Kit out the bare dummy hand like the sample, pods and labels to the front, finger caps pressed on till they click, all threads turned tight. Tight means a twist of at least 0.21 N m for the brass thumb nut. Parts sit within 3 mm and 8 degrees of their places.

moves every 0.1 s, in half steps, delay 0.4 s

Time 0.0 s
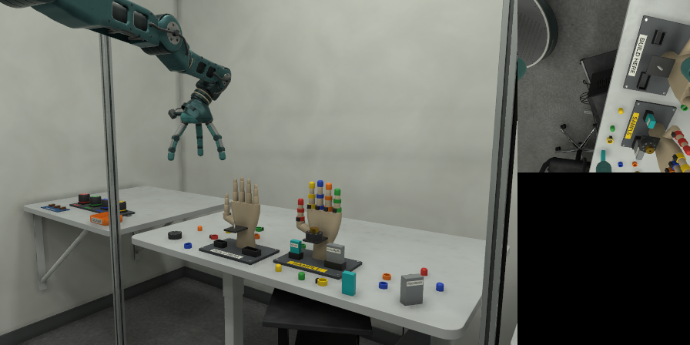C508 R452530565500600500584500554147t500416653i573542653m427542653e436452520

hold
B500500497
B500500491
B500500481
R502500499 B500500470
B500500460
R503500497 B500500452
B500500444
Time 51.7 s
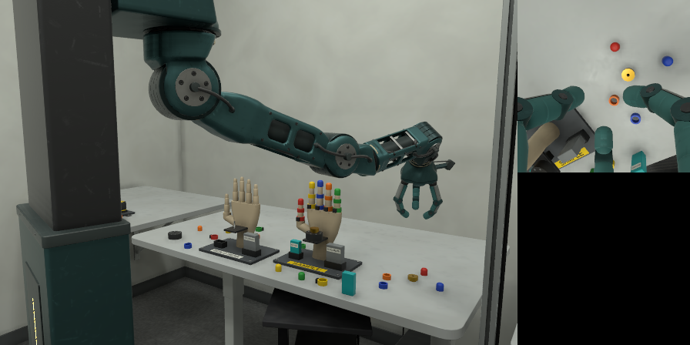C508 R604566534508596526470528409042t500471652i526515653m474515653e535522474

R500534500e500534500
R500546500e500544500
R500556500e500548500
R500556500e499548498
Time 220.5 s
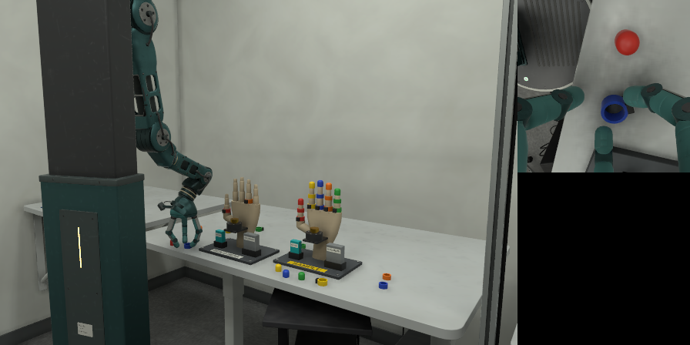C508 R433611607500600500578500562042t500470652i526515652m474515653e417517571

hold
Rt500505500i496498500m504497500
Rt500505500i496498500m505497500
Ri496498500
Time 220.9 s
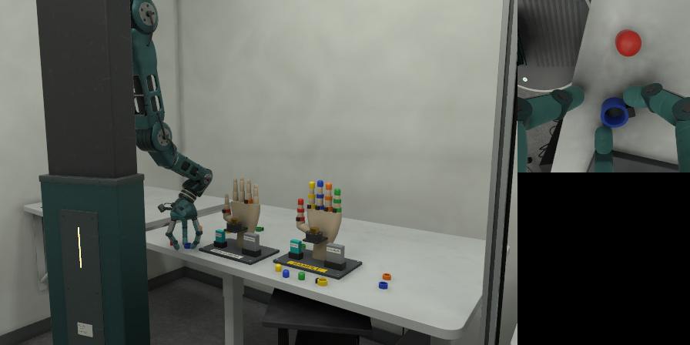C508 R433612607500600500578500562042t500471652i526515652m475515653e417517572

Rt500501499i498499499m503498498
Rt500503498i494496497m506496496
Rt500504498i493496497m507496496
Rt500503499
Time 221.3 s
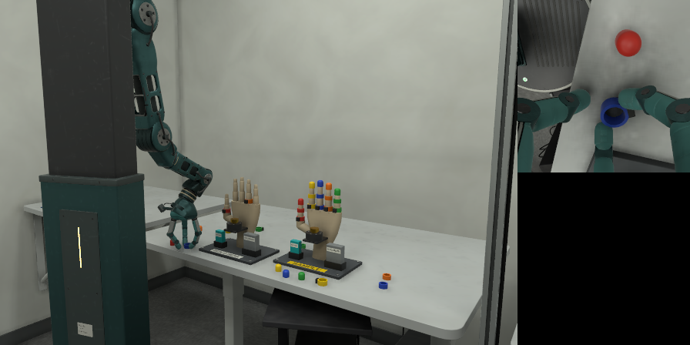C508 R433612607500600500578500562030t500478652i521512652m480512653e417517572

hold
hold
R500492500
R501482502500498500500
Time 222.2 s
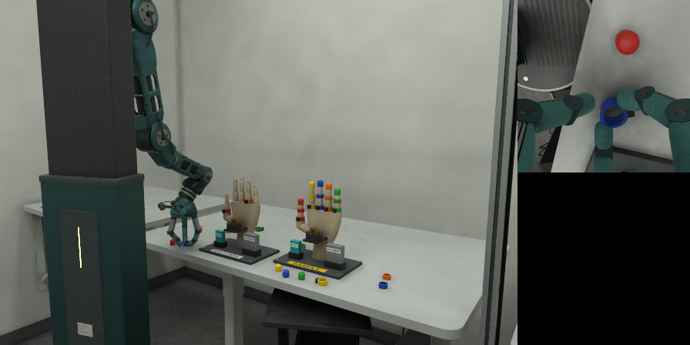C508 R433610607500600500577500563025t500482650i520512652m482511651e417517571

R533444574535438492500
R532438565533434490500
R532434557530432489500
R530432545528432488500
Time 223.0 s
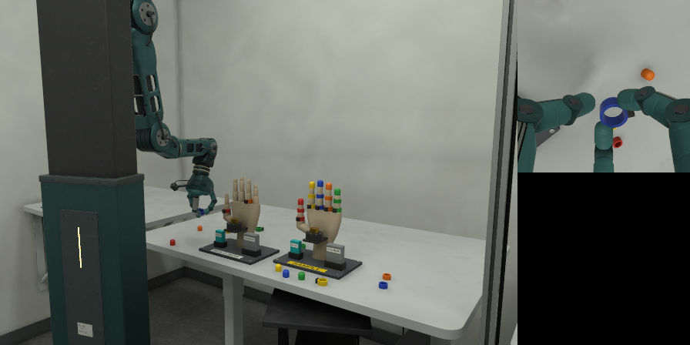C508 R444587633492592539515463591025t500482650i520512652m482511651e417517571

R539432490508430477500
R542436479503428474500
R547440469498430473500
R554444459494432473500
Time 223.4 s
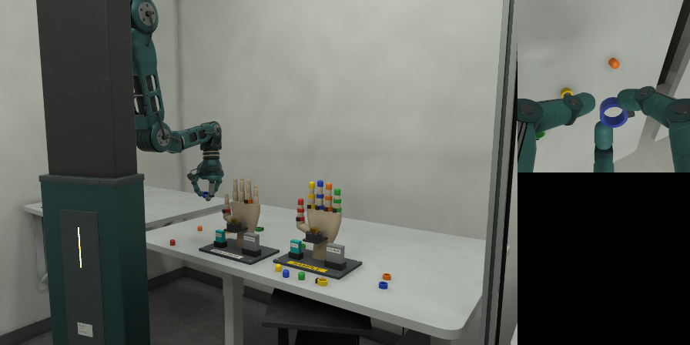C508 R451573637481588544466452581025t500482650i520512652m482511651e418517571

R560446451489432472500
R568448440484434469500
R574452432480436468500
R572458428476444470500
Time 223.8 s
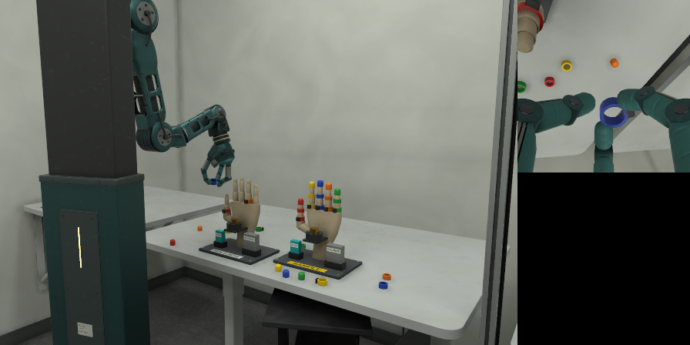C508 R460559632477591535424461552025t500482650i520512652m482511651e419517572

R565466432475452472500
R554480442477464478500
R541494454481474485500
R522510475489486491500
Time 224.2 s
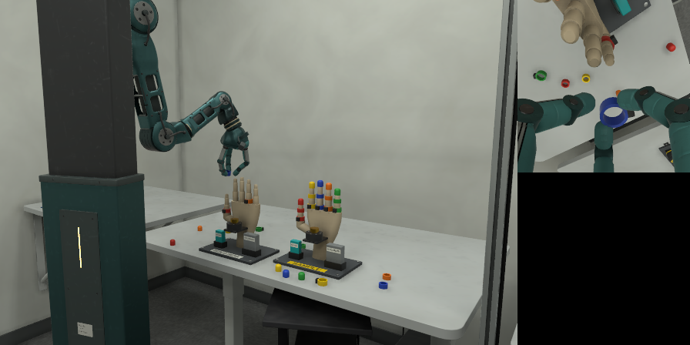C508 R475549619486598515402484515025t500482650i520512652m482511651e421517571

R507520489496494495500
R501518498499498498500
hold
hold
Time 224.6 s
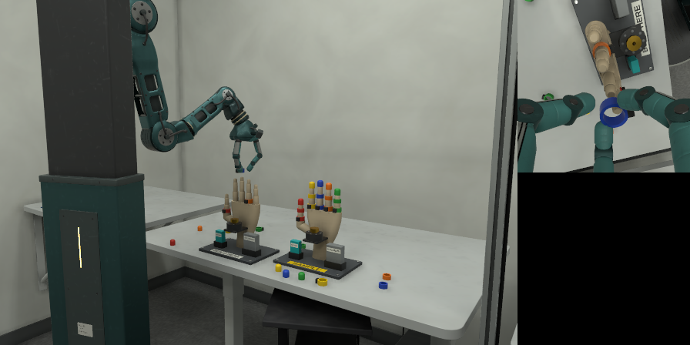C508 R485546607498600499400498492025t500482650i520512652m482511651e422517570

hold
R498516501
R498534501
R498542501
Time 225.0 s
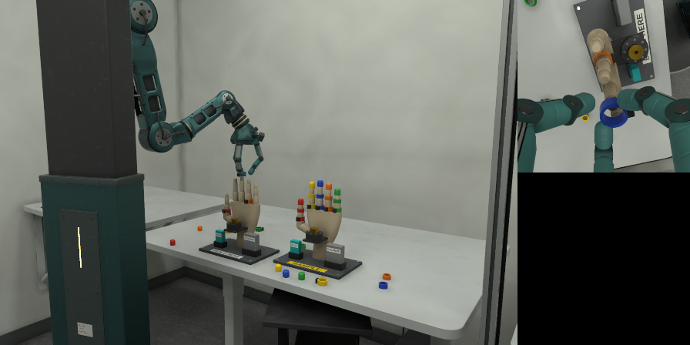C508 R486549607499600498400499491025t500482650i520512652m482511651e421517569

R501540502
R500538500
R500536500
R500524500
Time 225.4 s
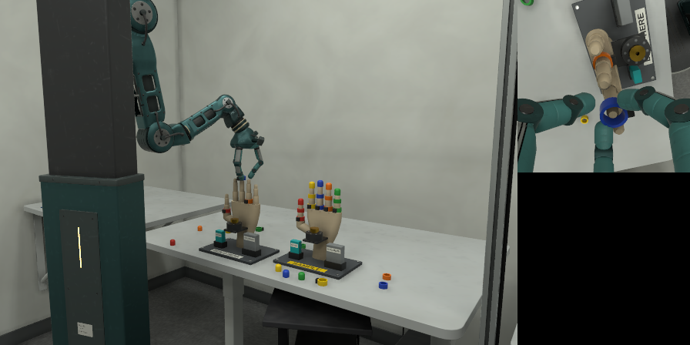C508 R486553607499600498400499491025t500482650i520512652m482511651e420517568

hold
hold
hold
hold
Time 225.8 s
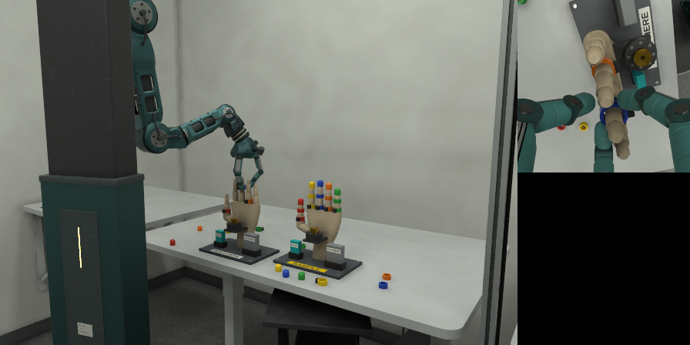C508 R486561607499600498400499491025t500482650i520512652m482511651e418518567

R500502500
R502504499
R501508498
R500510500
R500512500
R500512500
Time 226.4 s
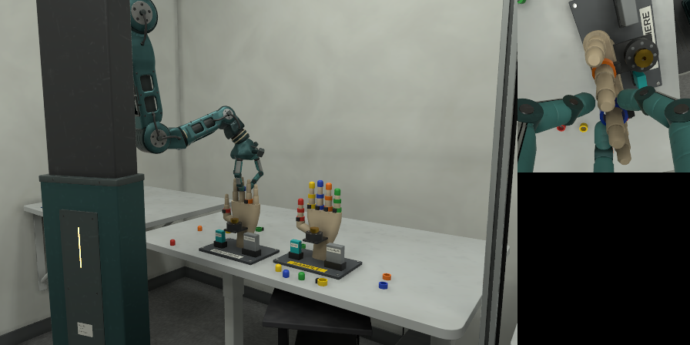C508 R486561607499600498400499491025t500482650i520512652m482511651e418518567

R500512500
R499514498
R500512500
R500512500
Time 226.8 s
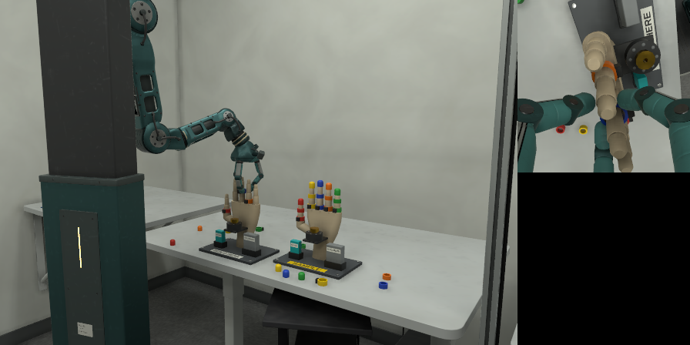C508 R486564607499600498400499491025t500482650i520512652m482511651e418518566

R500512500
R499512498
R500512500
R500512500
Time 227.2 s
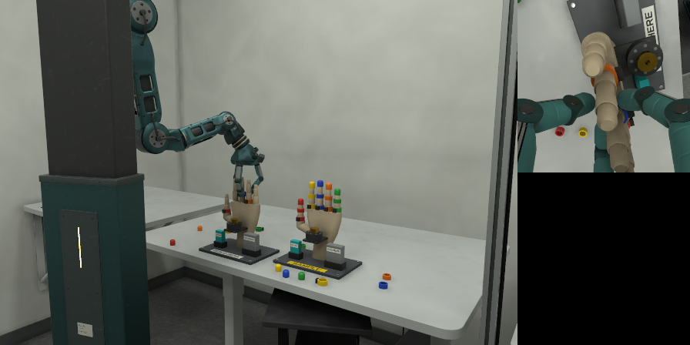C508 R486566607499600498400499491025t500482650i520512652m481511651e417518566

R500512500
R499512498
R499510498
hold
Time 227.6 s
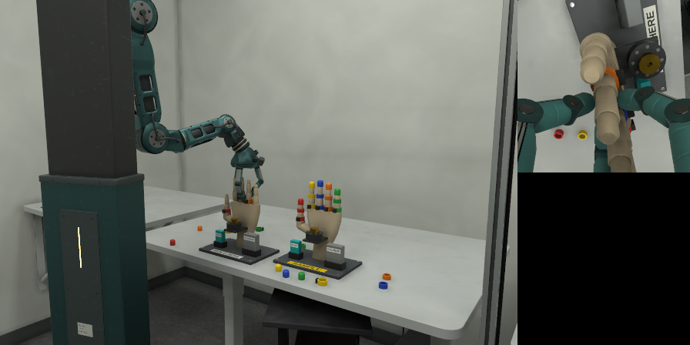C508 R486569607499600498400499491025t500482650i520512652m481511651e417518566

hold
R500500500
hold
Rt500499500i495497498m505497498
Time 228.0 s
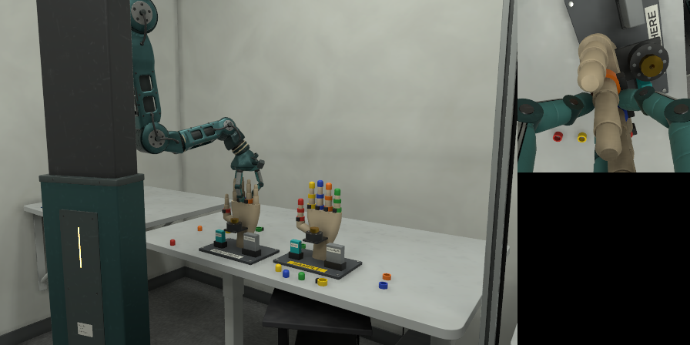C508 R486571607499600498400499491025t500482650i520512652m481511651e417518566

Rt500496501i498499499m501499500
Rt500493502i502501500m497502501
Rt500492502i503502501m496503501
Rm496503500
Rm497502500
Rm499501500
hold
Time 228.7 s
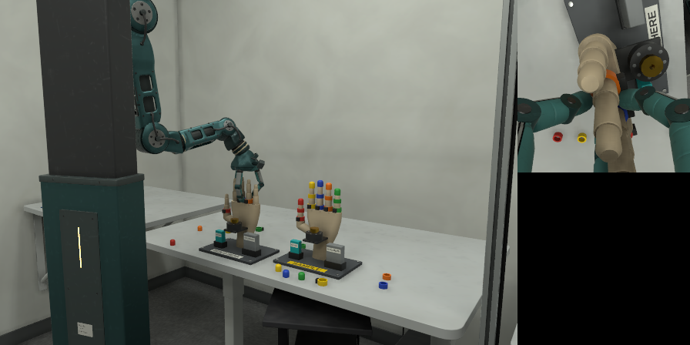C508 R486571607499600498400499491029t500478651i521512652m480511652e417518566

hold
R500484500
R500468500
R500450500
R500438500
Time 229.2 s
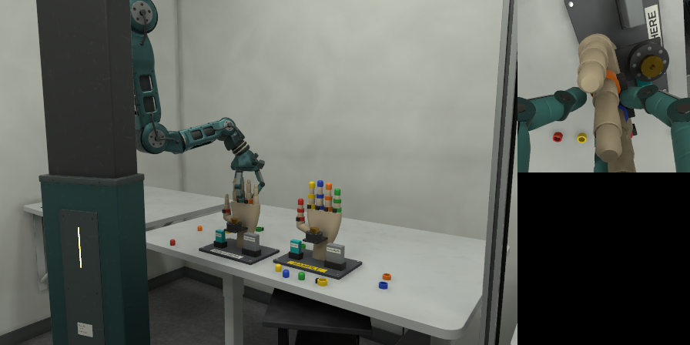C508 R486571607499600498400499491037t500473652i523513653m476514652e417518566

R500430500
R500430500t500498500i503501500m498501500
R503442497500502500500
R508456493498506501500
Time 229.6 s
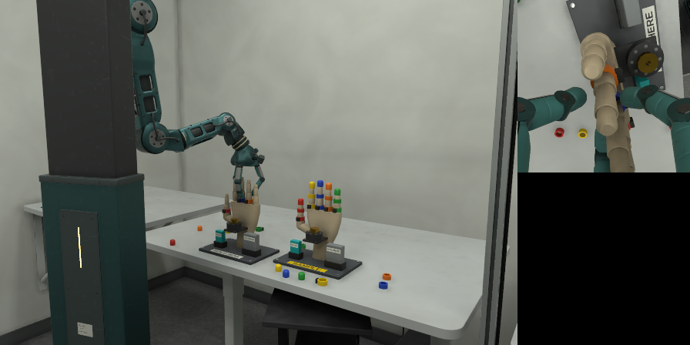C508 R486565607499600498400499491037t500473652i523513653m476514652e417518566

R521474479498514501500t500499500
R533486463498522501500
R549498439498536501500
R564504420498548501500
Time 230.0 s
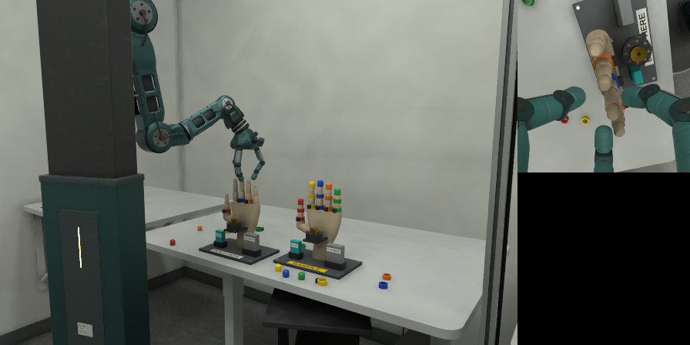C508 R486551607500600499400500491040t500471652i525514653m475514652e420517568

R576510404498556499500
R582512396495560497500
R585514393493564498500
R583516394491564498500
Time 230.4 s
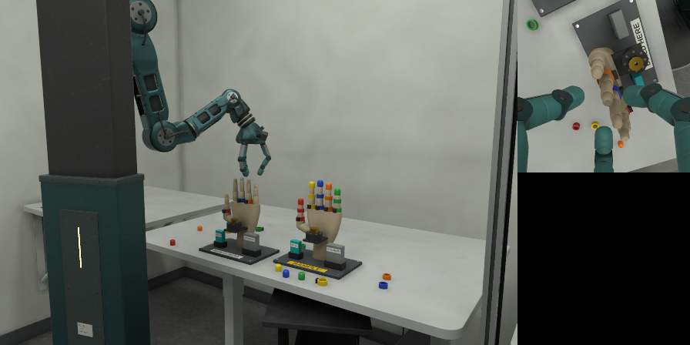C508 R492548599499600498400499507042t500470652i526515653m474515652e424517570

R580514392489564497500
R577512389486564496500
R574508384483564493500
R569504383483562491500
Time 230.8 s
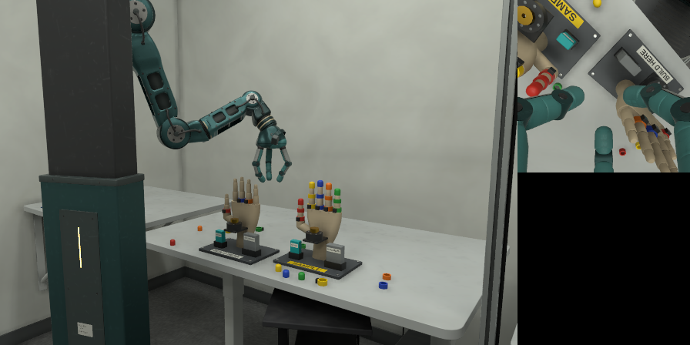C508 R509550579498600496412500547042t500470652i526515653m474515652e435514569

R563502383486558488500
R556500387487554485500
R543498401489544484500
R533496421492534486500
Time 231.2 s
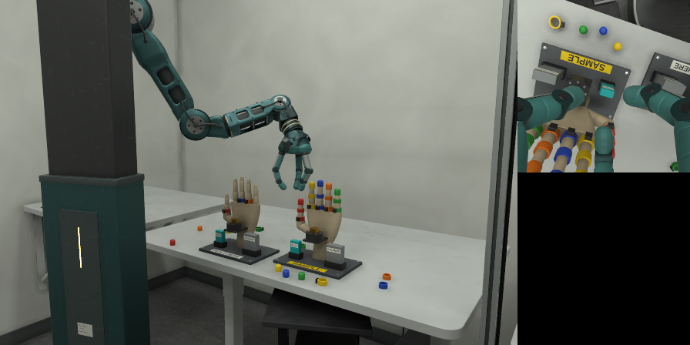C508 R525553556496599489442507581042t500470652i526515653m474515652e452507567

R521496446495524491500
R514496464496514495500
R505498482497506497500
R501500496499502498500
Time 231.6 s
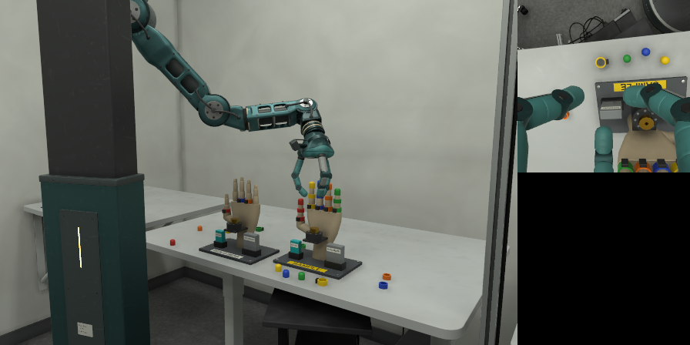C508 R536553533499598482478518596042t500470652i526515653m474515652e467497560

hold
hold
hold
hold
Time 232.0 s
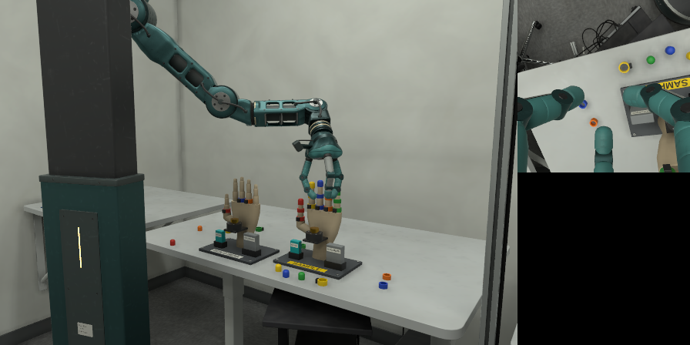C508 R540552524502598479490521597042t500470652i526515653m474515652e472492557

R500504500
R500510500e500510500
R500520500e500524500
R500532500e498536501
R500542500e500542500
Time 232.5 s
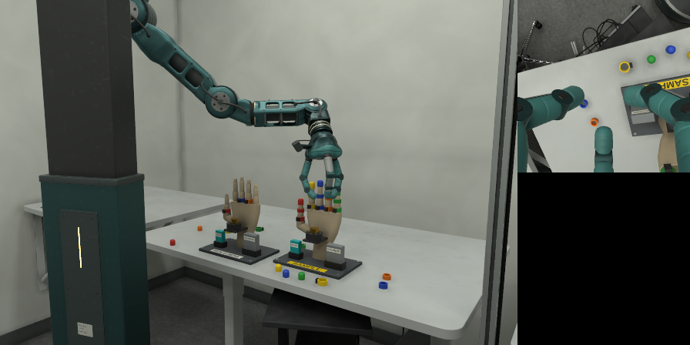C508 R540552524502598479490521597042t500470652i526515653m474515652e471492557

R500552500e500544500
R500556500e502544499
R500550500e500544500
R500544500e500544500
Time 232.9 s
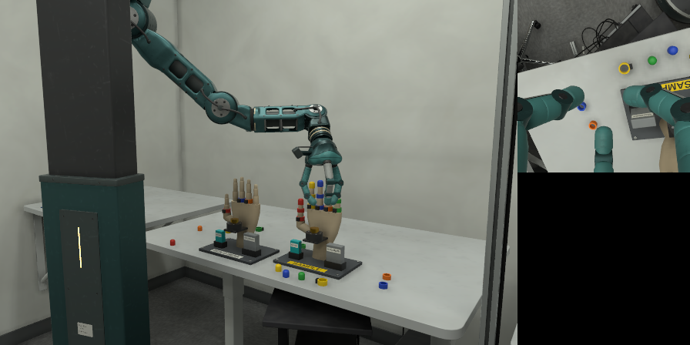C508 R540558524502598479490521597042t500470652i526515653m474515652e471496557

R500544500e500544500
R500544500e500544500
R500544500e500544500
R500542500e498544501
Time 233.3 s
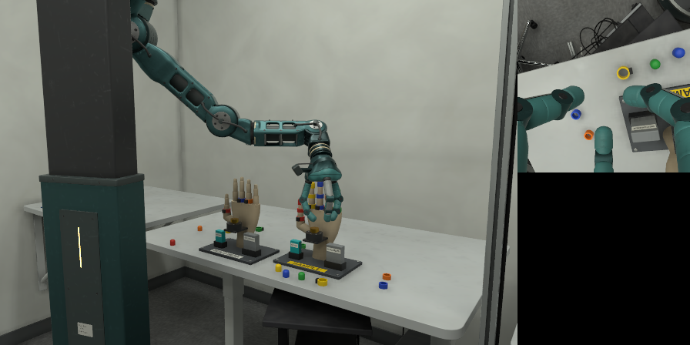C508 R540569524502598479490521597042t500470652i526515653m474515652e472505557

R500542500e500544500
R500544500e500544500
R500544500e500544500
R500542500e498546501
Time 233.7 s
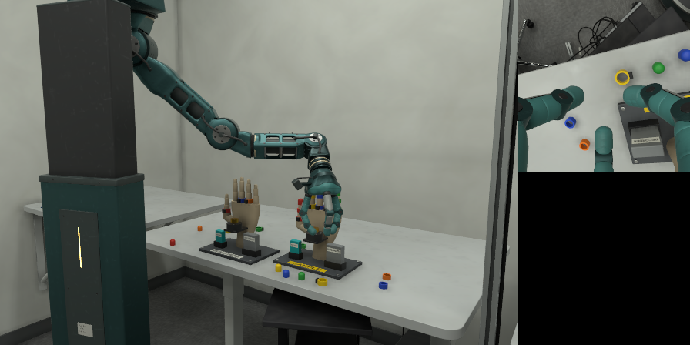C508 R540578524502598479490521597042t500470652i526515653m474515652e472514557

R500542500e498546501
R498544501e498546501
R498544501e500544500
R500544500e500542500
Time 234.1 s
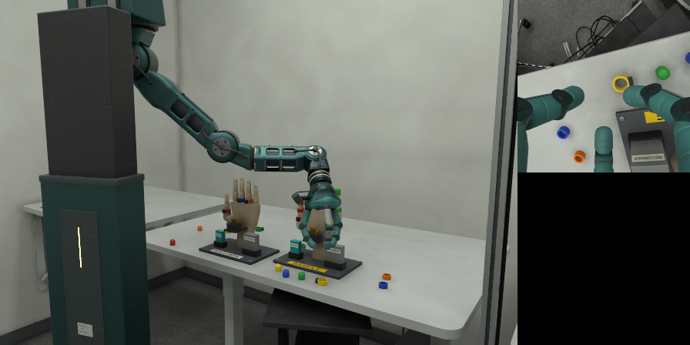C508 R540587524502598479490521597042t500470652i526515653m474515652e472523557

R500542500e500542500
R500534500e498544501
R500524500e498540501
R500512500e498524501
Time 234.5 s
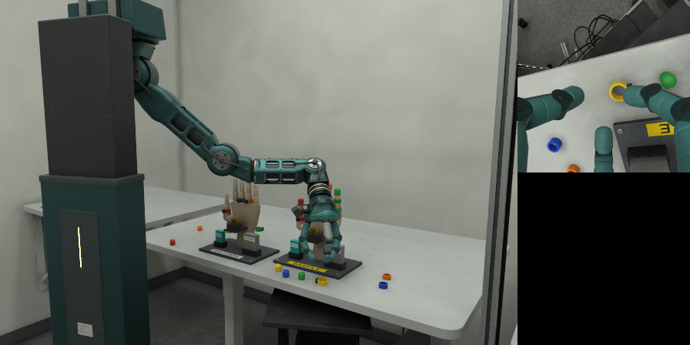C508 R540596524502598479490521597042t500470652i526515653m474515652e472533557

hold
hold
R498502501
hold
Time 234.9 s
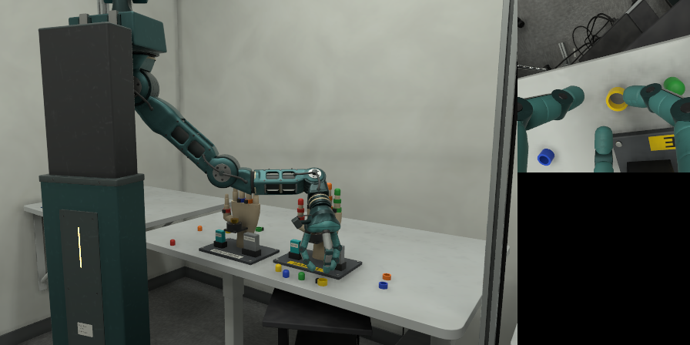C508 R540602524502598479490521597042t500470652i526515653m474515652e471542557

hold
R500506500
R500512500
R500520500
R502530501
R502534501
